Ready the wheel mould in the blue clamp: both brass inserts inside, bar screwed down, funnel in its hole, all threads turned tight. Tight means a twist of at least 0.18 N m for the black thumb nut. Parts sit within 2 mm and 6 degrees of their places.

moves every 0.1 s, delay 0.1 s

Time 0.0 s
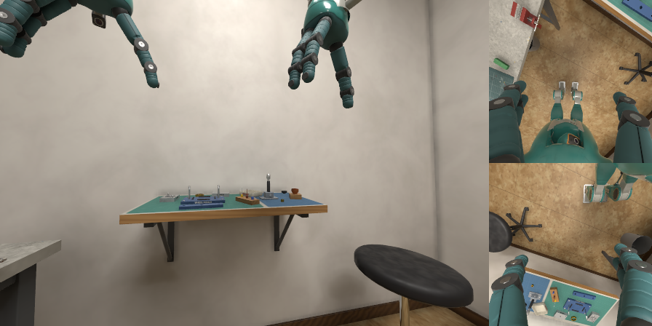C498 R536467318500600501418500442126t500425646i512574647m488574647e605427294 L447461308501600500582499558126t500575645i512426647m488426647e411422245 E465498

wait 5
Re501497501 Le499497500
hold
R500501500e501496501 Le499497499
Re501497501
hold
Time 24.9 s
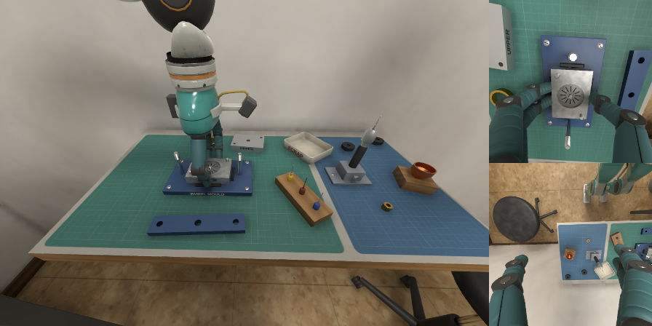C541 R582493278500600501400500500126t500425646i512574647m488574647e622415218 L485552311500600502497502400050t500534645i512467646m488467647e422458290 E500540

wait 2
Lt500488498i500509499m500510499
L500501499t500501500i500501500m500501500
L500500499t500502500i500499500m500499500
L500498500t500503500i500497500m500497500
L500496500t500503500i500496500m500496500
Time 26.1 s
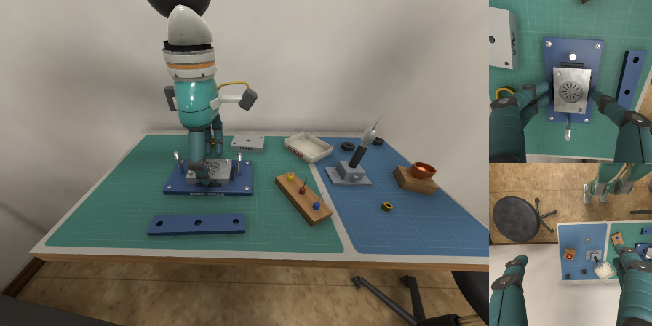C541 R582493278500600501400500500126t500425646i512574647m488574647e622415218 L485548311500600502497502400065t500542645i512460647m488460647e421455290 E500540

L480472489
L471468484499500500500
L462472479
L456481476
L452489474499500500500
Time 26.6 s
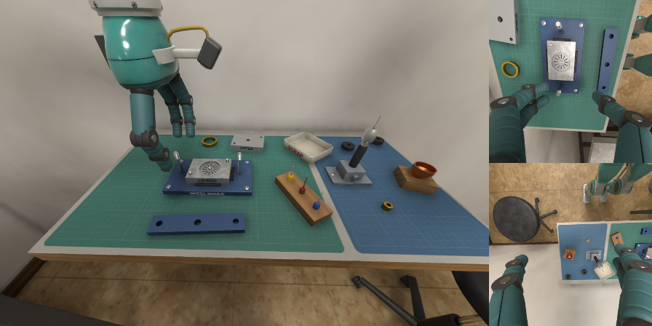C541 R582493278500600501400500500126t500425646i512574647m488574647e622415218 L472533304500600502497502400066t500542645i512459647m488459647e407444282 E500540

L452495474e457491465
L452498473e459492462
L452497473499500500500e461494457
L453496473
L456493476
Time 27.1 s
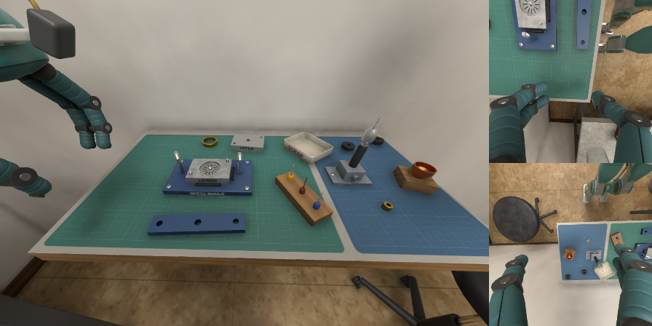C541 R582493278500600501400500500126t500425646i512574647m488574647e622415218 L442529288501600501497501400066t500542645i512459647m488459647e378439256 E500540

L461496479
L469496483
L478496488
L486497493
L493499497499500500500
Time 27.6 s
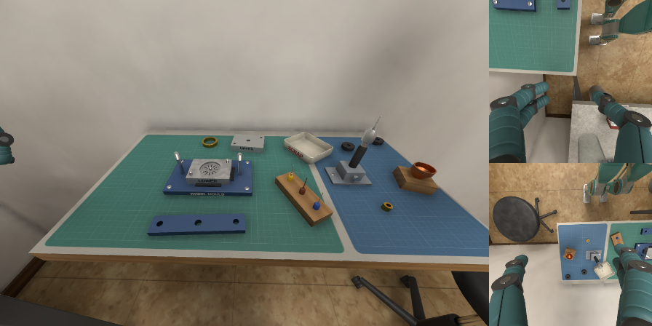C541 R582493278500600501400500500126t500425646i512574647m488574647e622415218 L425527278501600501497501400066t500542645i512459647m488459647e368439237 E500540

L498500499
hold
hold
hold
R501501498
R503502495499500500500e509511498
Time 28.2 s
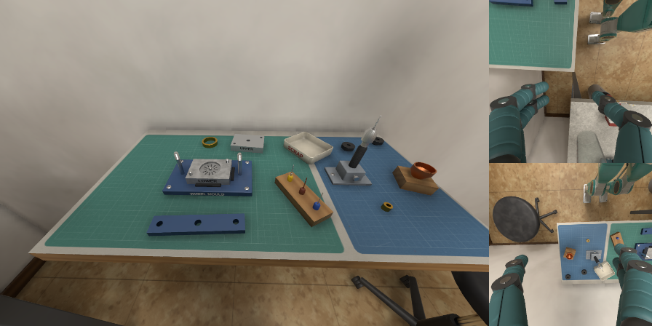C541 R582493278500600501400500500126t500425646i512574647m488574647e623415218 L424527278501600500497500400066t500542645i512459647m488459647e368439237 E500540

R506503493e516520497 L500500500
R507505491498500501500e520526496
R508507489e521531496
R508509489498500500500e522537499
R507510490
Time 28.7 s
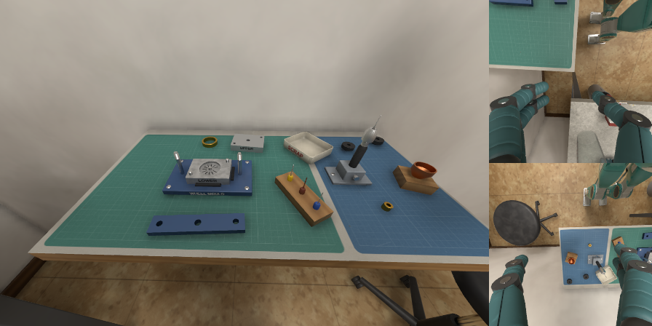C541 R585496273499600499400499500126t500425646i512574647m488574647e633431216 L424527278501600500497500400066t500542645i512459647m488459647e368439237 E500540

R507511490e518544500
R505510492e515546503
R504511494e511544505
R502510496501499499500e507538505
R501508498502500499500e503532505
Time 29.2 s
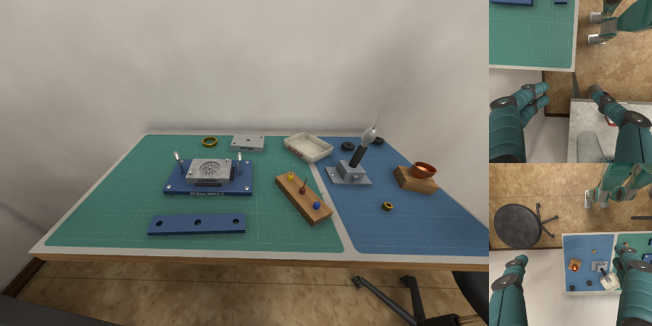C541 R588502269499600498400499500126t500425646i512574647m488574647e640455217 L424527278501600500497500400066t500542645i512459647m488459647e368439237 E500540

R500506499e502527505
R500504499e500516504
Re500507502
hold
hold
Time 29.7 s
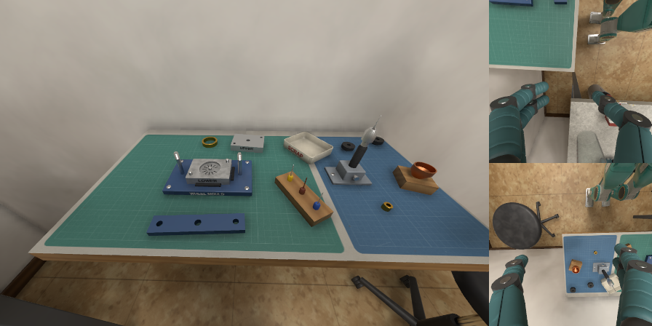C541 R588504268500600500400500500126t500425646i512574647m488574647e641463219 L424527278501600500497500400066t500542645i512459647m488459647e368439237 E500540

R495508505t500503500i500497500m500497500e498486503
R490516510t500512500i500489500m500489500e497479507
R486522514i500488500m500488500e497497518
R483526516500501501500t500510499i500489499m500489499e496527528
R480531519t500507499i500490499m500490499
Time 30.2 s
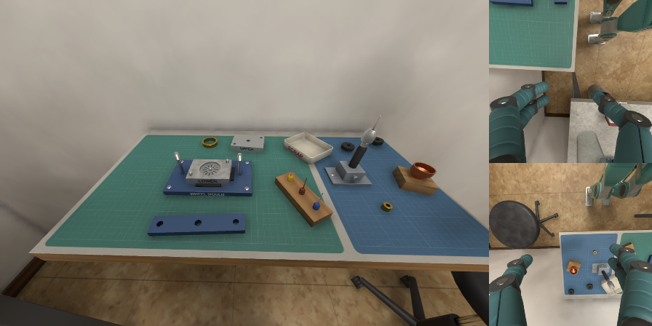C541 R583512273500600500400500500110t500436646i512563647m488563647e640463227 L424527278501600500497500400066t500542645i512459647m488459647e368439237 E500540

R477537523500500501500t500506500i500489500m500489500
R474540526501500501500t500506500i500488500m500488500
R473542525501500501500t500506500i500487500m500487500
R475539523501500501500t500507500i500488500m500488500
R479534519t500508500i500488500m500488500
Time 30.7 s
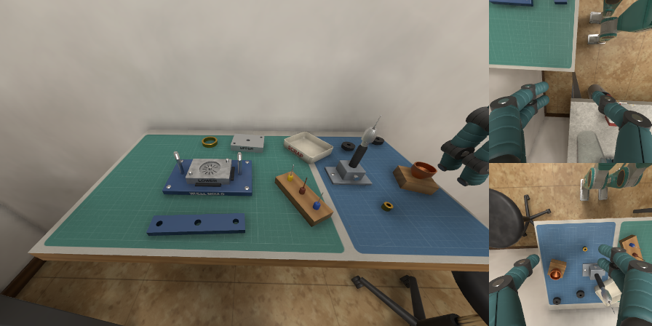C541 R569533286498600500400498500084t500445645i512546646m488546646e630487244 L424527278501600500497500400066t500542645i512459647m488459647e368439237 E500540

R485527514t500509500i500488500m500488500
R491520508500500501500t500509500i500488500m500488500
R496513504t500509500i500488500m500488500
R499506501t500509500i500488500m500488500
R500501500501500500500t500512500i500489500m500489500
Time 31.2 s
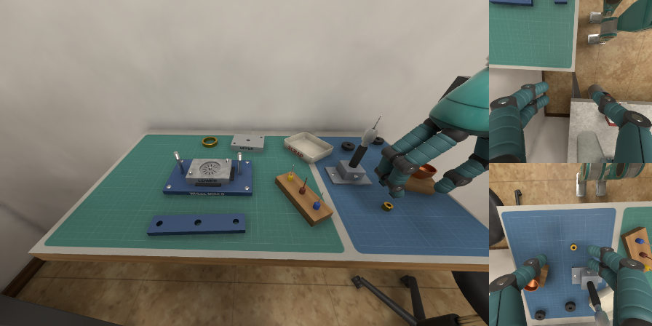C541 R563545291497600499400497500054t500458646i512529647m488529647e626494248 L424527278501600500497500400066t500542645i512459647m488459647e368439237 E500540

Rt500512500i500495500m500495500
Rt500512500i500496500m500496500
R500500500t500512500
Rt500506499i500494499m500494499
Rt500502500i500499500m500499500
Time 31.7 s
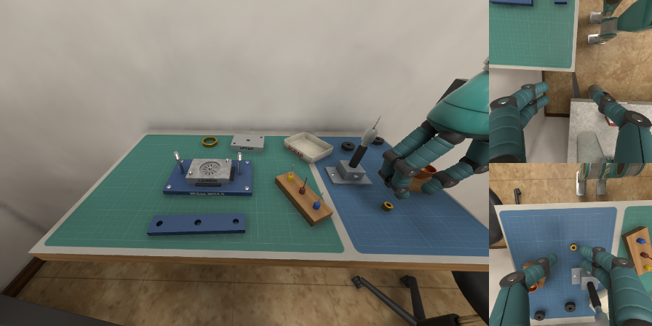C541 R563545291497600500400497500028t500475646i512520647m488520647e626494248 L424527278501600500497500400066t500542645i512459647m488459647e368439237 E500540

Rt500505499i500497499m500497499
R499503500t500501500i500501500m500501500
R498511500t500504499i500497499m500497499
R497518500t500510497i500492498m500492498
R497521501t500501500i500500501m500500501
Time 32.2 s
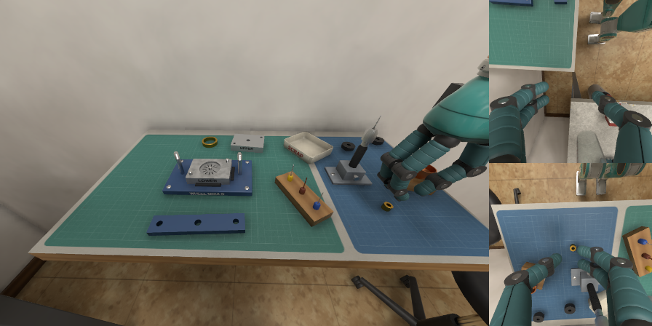C541 R563548291497600500400497500021t500479645i512517646m488517646e625496247 L424527278501600500497500400066t500542645i512459647m488459647e368439237 E500540

R498520501i500504501m500504501
R500515500
R500509500t500498501
R500504500
hold
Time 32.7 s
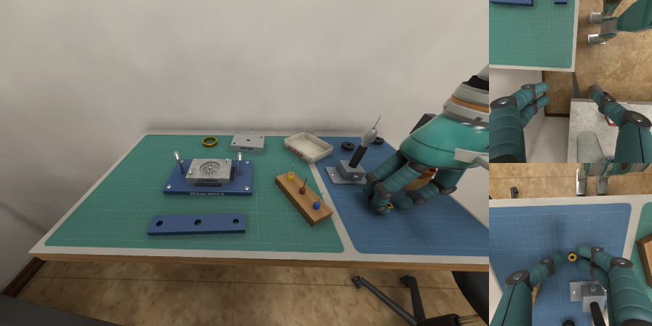C541 R562556292497600500400497500023t500480645i512519646m488519646e624499246 L424527278501600500497500400066t500542645i512459647m488459647e368439237 E500540

hold
Rt500503501i500495500m500495500
hold
Rt500504500
Rt500505500i500495500m500495500
Rt500505500i500495500m500495500
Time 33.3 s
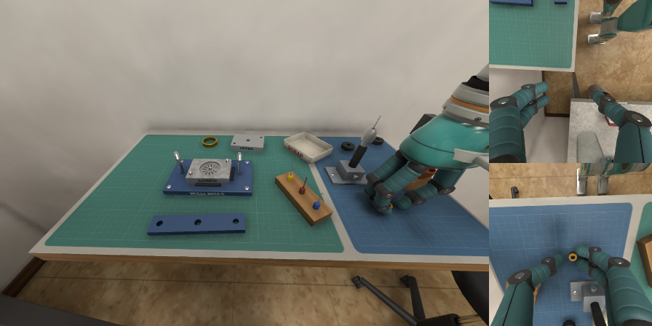C541 R562556292498600500400498500017t500482646i512515647m488515647e624499247 L424527278501600500497500400066t500542645i512459647m488459647e368439237 E500540

Rt500505500i500495500m500495500
Rt500505500i500495500m500495500
Rt500506500i500495500m500495500
Rt500506500i500495500m500495500
Rt500506500i500495500m500495500
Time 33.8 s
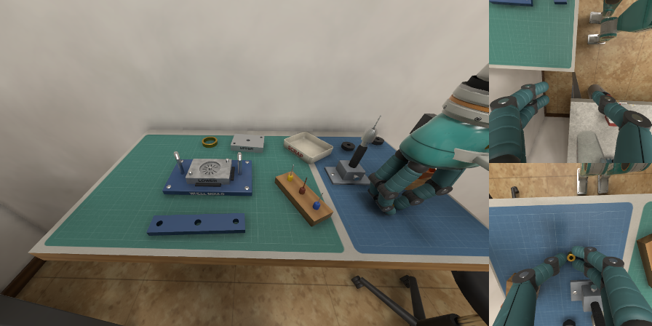C541 R562555292498600501400498500005t500487646i512509647m488508647e624499247 L424527278501600500497500400066t500542645i512459647m488459647e368439237 E500540

Rt500504498i500498499m500498499
hold
hold
hold
R499502499
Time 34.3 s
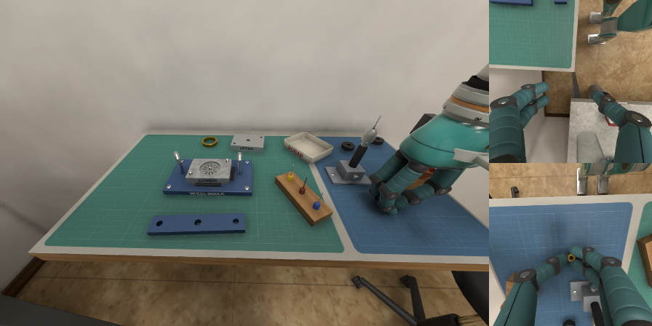C541 R562556292498600501400498500003t500488645i512507647m488507647e624499247 L424527278501600500497500400066t500542645i512459647m488459647e368439237 E500540

hold
hold
R499501499
R499499499
R500495500
R499491501
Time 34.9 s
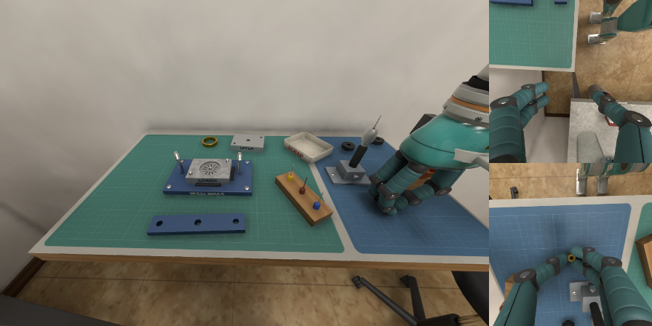C541 R562555291497600500400497500003t500488645i512508647m488508647e624499246 L424527278501600500497500400066t500542645i512459647m488459647e368439237 E500540

R492486502500497500500
R483480504500493501500
R471474507499486500500
R461470510499479500500e474490539
R454468511500473500500e470477545
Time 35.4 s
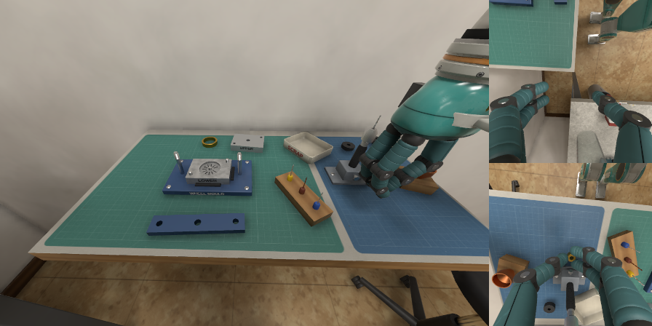C541 R550543295497600499402497479003t500488645i512508647m488508647e616496259 L424527278500600500497500400066t500542645i512459647m488459647e368439237 E500540

R452469512500470501500e467470545
R449473513500467501500e461472542
R447479513500465501500e455475539
R444485514500465501500e450482533
R443493514500465501500
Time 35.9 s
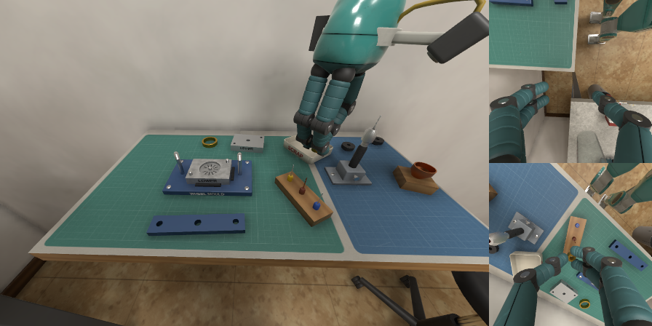C541 R521530302498600498433497426003t500488645i512508647m488508647e594482281 L424527278500600500497500400066t500542645i512459647m488459647e368439237 E500540

R443500514500466501500
R444507514500467501500
R447516513500471501500
R452523512501475501500
R462528509501481501500
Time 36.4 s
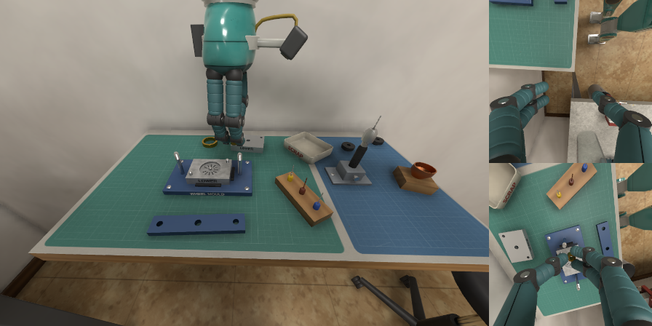C541 R492535309500600496485496401003t500488645i512508647m488508647e563482289 L424527278500600500497500400066t500542645i512459647m488459647e368439237 E500540

R473528507501487501500
R486524504501494501500
R495517502
R499510500500500501500
hold
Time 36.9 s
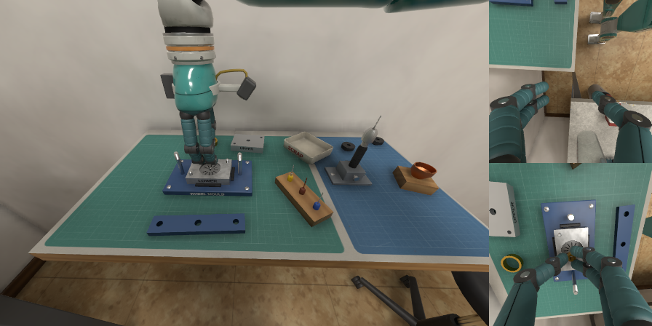C541 R484546311500600497497497400003t500488645i512508647m488508647e555486288 L424527278501600500497500400066t500542645i512459647m488459647e368439237 E500540

hold
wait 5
R501501499
R501502499
hold
R500502500
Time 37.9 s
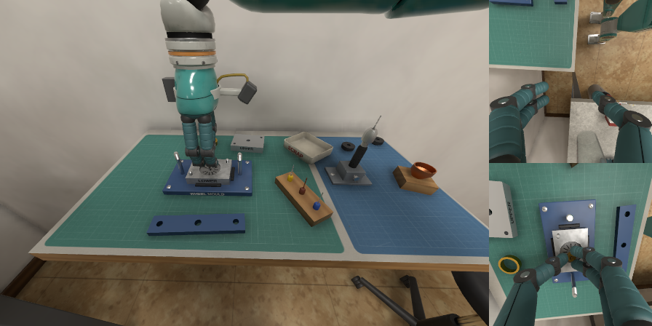C541 R484547311500600497497497400003t500488645i512508647m488508647e555487287 L424527278501600500497500400066t500542645i512459647m488459647e368439237 E500540

R500504500
R500505500
R500505500
R500505500t500502500i500498499m500497499
R500505500
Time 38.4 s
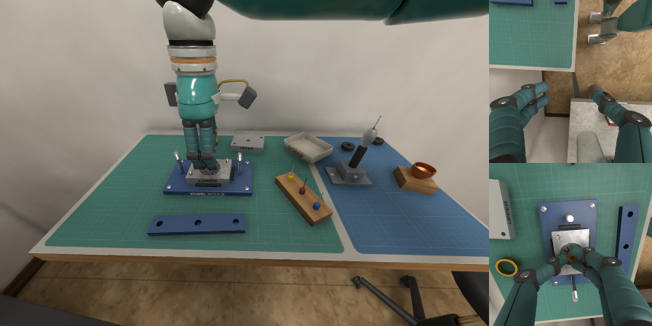C541 R484549311500600497497497400003t500488645i512508647m488508647e555488287 L424527278501600500497500400066t500542645i512459647m488459647e368439237 E500540

R500504500
R500500500
hold
hold
hold
